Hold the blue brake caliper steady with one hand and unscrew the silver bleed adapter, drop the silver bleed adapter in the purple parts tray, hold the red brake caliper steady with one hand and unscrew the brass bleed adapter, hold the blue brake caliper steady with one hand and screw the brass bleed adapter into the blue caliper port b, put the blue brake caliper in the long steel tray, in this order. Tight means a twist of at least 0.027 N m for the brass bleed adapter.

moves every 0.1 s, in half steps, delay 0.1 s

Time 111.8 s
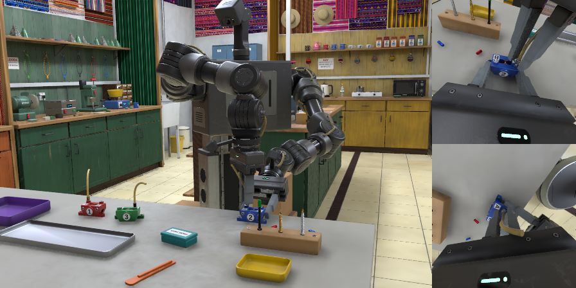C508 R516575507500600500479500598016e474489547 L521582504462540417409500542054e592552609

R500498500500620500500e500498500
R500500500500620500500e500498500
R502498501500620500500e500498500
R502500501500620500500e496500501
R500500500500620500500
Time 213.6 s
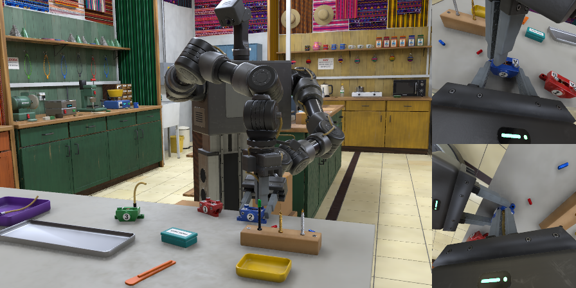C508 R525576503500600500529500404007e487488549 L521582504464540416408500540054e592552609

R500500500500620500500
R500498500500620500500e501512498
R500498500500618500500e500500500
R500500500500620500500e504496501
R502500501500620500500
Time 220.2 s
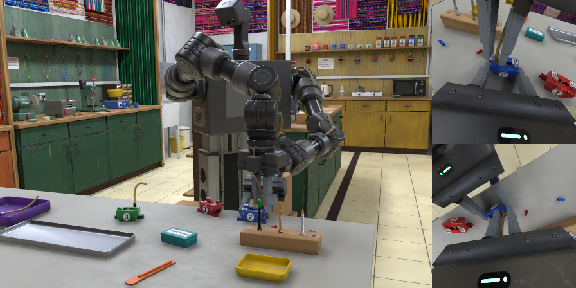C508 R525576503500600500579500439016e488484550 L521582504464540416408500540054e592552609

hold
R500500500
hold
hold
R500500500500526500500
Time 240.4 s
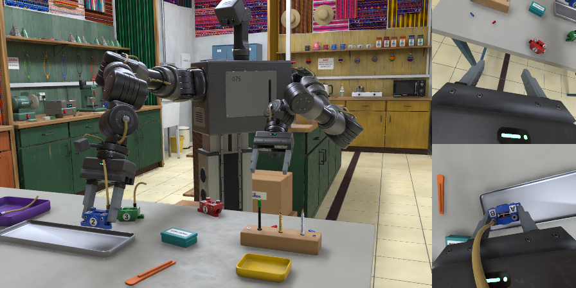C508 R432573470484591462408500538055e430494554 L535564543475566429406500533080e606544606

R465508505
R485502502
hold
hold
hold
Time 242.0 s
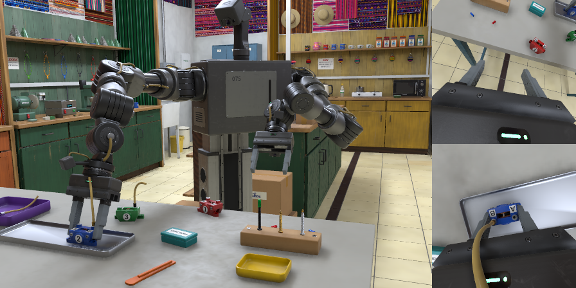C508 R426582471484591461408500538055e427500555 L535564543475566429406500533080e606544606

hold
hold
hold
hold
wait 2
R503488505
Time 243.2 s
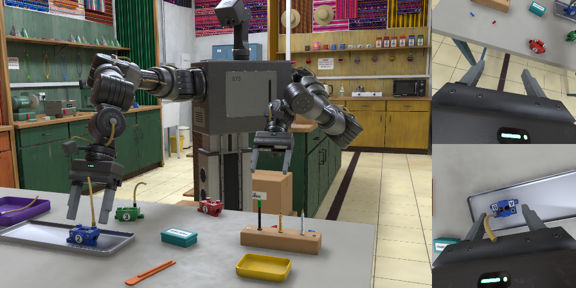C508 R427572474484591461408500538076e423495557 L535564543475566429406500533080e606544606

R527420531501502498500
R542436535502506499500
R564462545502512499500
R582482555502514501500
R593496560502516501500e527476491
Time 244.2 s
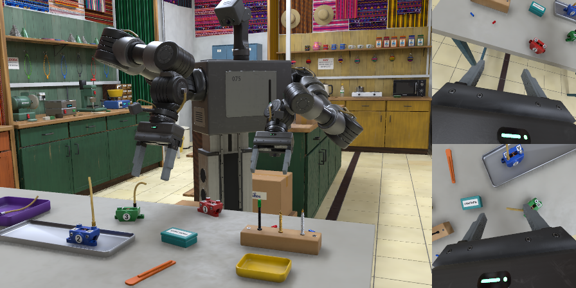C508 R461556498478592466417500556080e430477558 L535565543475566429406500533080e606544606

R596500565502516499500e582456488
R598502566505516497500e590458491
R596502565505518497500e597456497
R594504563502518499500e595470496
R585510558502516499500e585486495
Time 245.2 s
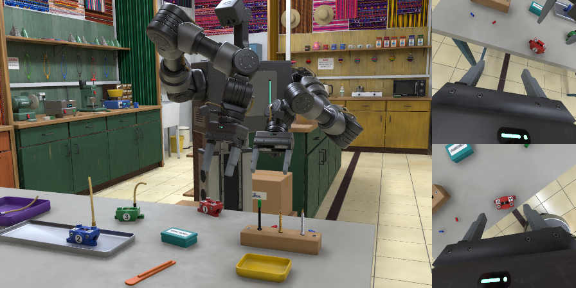C508 R498560524473593476433500574080e467464555 L535564543475566429406500533080e606544606

hold
hold
hold
R498508499
R495522496
R491542493
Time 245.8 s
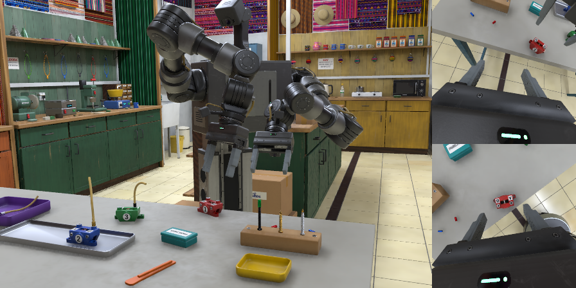C508 R498561524473593476433500574080e468464555 L535564543475566429406500533080e606544606

R489558488
R487570488
R485572487
R486560490
R488546490e489546487
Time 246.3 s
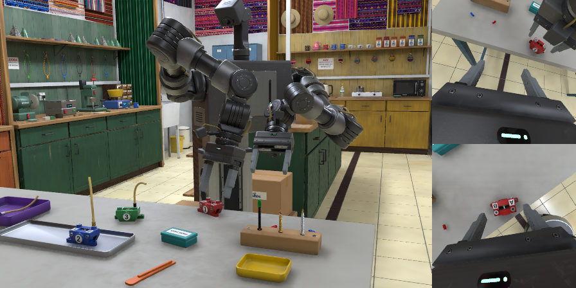C508 R495576521473593476433499574080e468474551 L535564543475566429406500533080e606544606

R491530493e488536490
R495518496
R499508498
hold
hold
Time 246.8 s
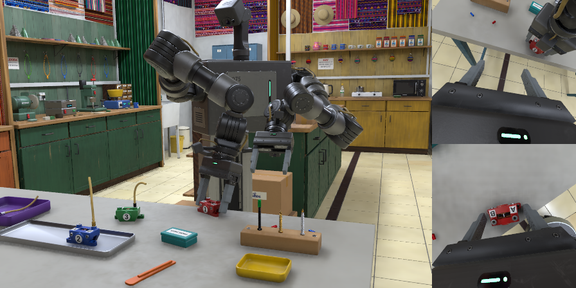C508 R493583520473593476433500574080e466482549 L535564543475566429406500533080e606544606

R500500500500500500460
R500500500500500500460
R500500500500500500460
hold
R500498500500500500460
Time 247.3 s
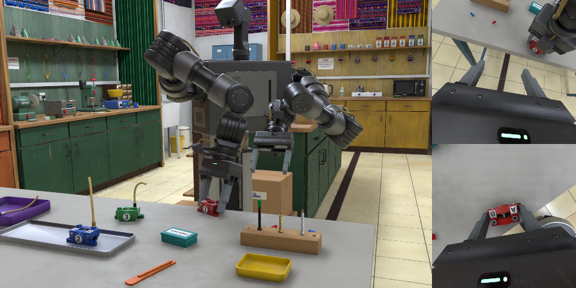C508 R493583519473593476433500574057e466482549 L535564543475566429406500533080e606544606

R500498500500500500490
R500498500500500500490
R499500502500500500490
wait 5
R498488499
R494476500
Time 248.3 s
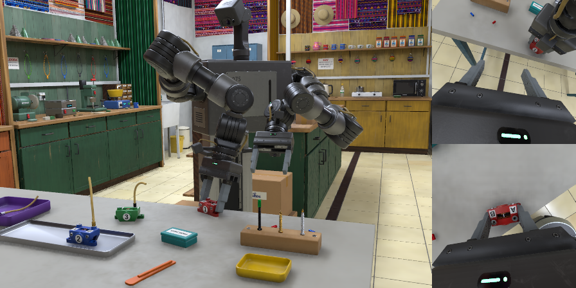C508 R493583520473593476433500574055e466482549 L535564543475566429406500533080e606544606

R487456501
R479440502
R466434503500496500500
R449444502500492500500
R427462502500486500500
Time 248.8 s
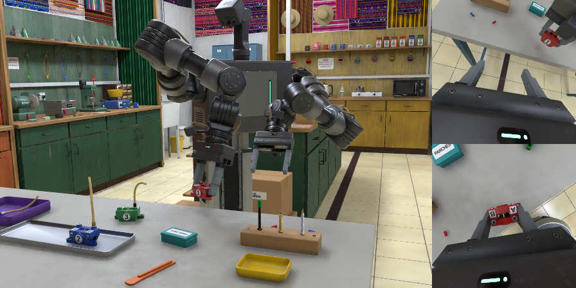C508 R488571520474593475432500573055e460474551 L535564543475566429406500533080e606544606

R408478503500480500500e403482526
R393492503500476500500
R389496503500476500500
R386500505499474502500
R389498503499474502500e367540555
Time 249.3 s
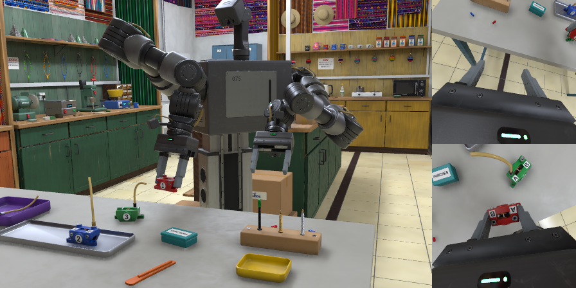C508 R463567520479593471419500559055e433471559 L535564543475566429406500533080e606544606

R387500503500474500500
R385500502500474500500
R389500503500474500500
R393502504499476502500e400576581
R403514505499478502500e418576576
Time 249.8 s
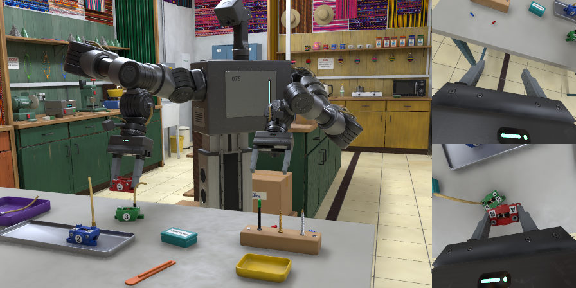C508 R435567521486593467408500539055e401483576 L535564543475566429406500533080e606544606

R415530505499484502500e441570562
R437546501499490502500e461560543
R456556500500494500500
R475556501
R487546502
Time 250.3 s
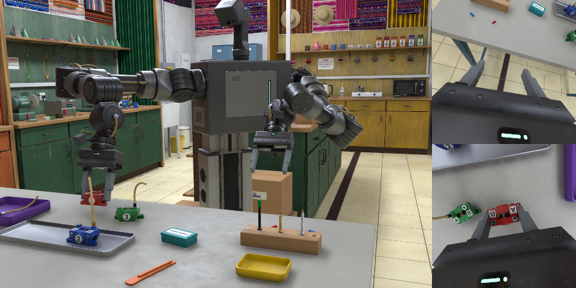C508 R418578521489593466404500529055e388500590 L535564543475566429406500533080e606544606

R495528503
R498516501498500499519
R500506500
hold
hold
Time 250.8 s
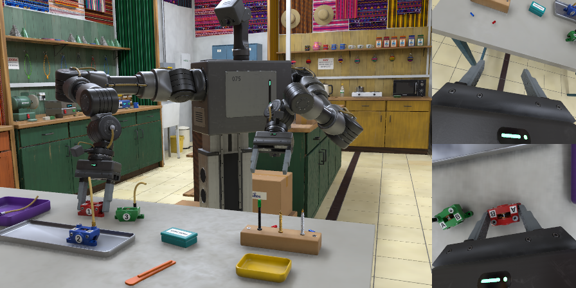C508 R417583522490593465404500529070e387502591 L535564543475566429406500533080e606544606

hold
hold
R502488501
R502474501
R500452500499502502500
R495432496499504502500
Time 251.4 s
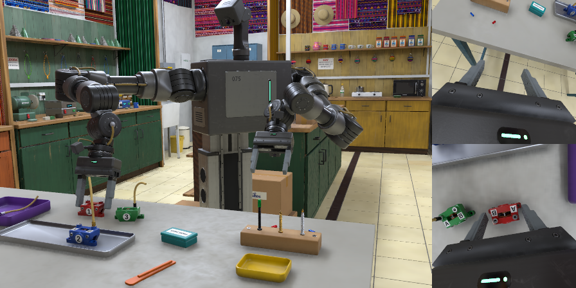C508 R417580522490593465404500529074e386502591 L535564543475566429406500533080e606544606

R488416484498508501500
R481408474495514503500
R478418469493516502500e512468487
R476430468493516504500e515456485
R477442471493516504500e513452489
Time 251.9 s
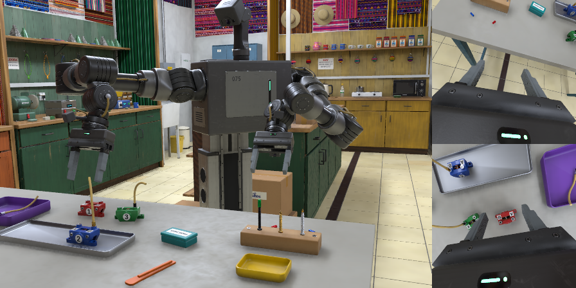C508 R413560517485591462407500538074e387497590 L535564543475566429406500533080e606544606

R481454478495512503500e513460489
R487470486498508501500e508476494
R493486494e506488495
hold
hold
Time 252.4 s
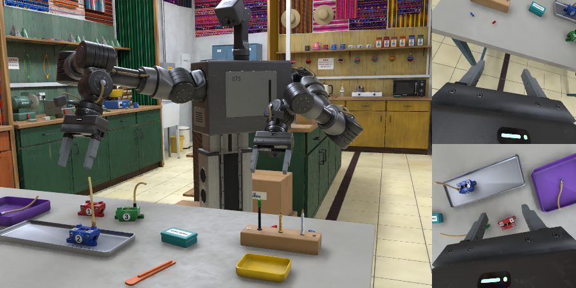C508 R409552512481590461411500545074e390490588 L535564543475566429406500533080e606544606

hold
hold
hold
hold
hold
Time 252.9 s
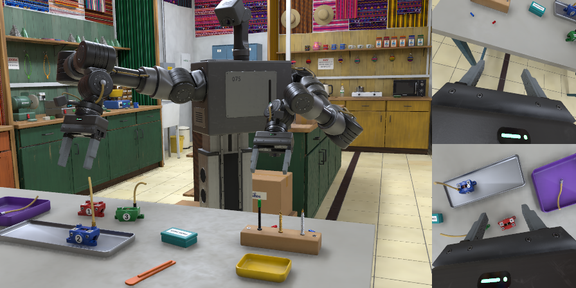C508 R409552512480590461411500545074e390489588 L535564543475566429406500533080e606544606

hold
hold
hold
hold
hold
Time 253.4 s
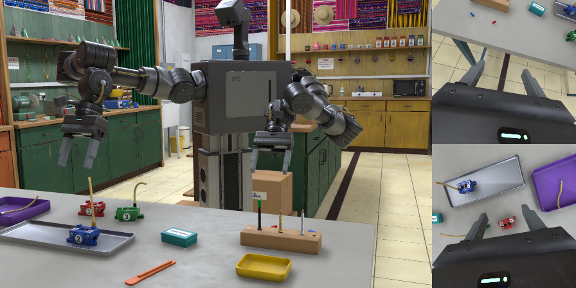C508 R409552512480590461411500545074e390489588 L535564543475566429406500533080e606544606

done
